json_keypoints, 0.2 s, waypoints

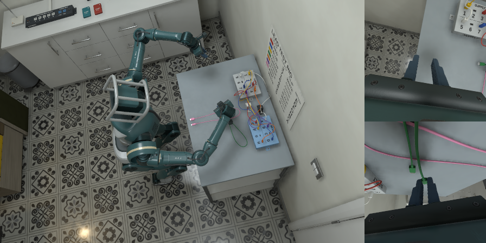R 535 32 56, -13 59 -79, -92 -38 -14, 11. L 526 357 176, 45 -1 -90, 0 -100 1, 29. Base. Camera 405 -749 1699, -7 41 -91, 97 -19 -16
{"right": {"points": [549.9, -39.1, 151.5, 548.9, 37.9, 58.2, 520.6, 26.3, 54.0]}, "left": {"points": [472.4, 358.4, 283.4, 525.8, 333.0, 176.1, 526.0, 381.8, 175.8]}, "base": [0.0, 0.0, 0.000]}

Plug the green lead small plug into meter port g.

{"right": {"points": [538.9, -38.4, 205.4, 544.1, 34.1, 109.3, 527.1, 24.8, 103.6]}, "left": {"points": [472.3, 358.5, 283.4, 525.6, 333.1, 176.1, 525.8, 381.9, 175.8]}, "base": [0.0, -0.1, 0.000]}
